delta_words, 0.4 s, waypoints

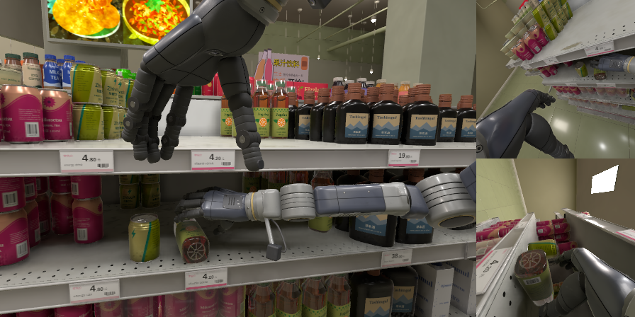R -87 233 605, -56 58 59, -83 -46 -33, 87, tips 15 -4 124, 21 98 126, 4 98 125, -13 99 122, -28 99 105. L -36 30 272, 0 100 0, 85 0 -53, 96, tips 15 12 123, 21 -106 124, 4 -106 125, -13 -107 122, -28 -104 102. Camera 299, 0 13 99, 100 -2 0

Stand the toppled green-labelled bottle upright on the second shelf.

R left 29 down 24 away 39 tipnear 5 ccw 1t500499500i500500500m500500500r500501500l500500500 L right 0
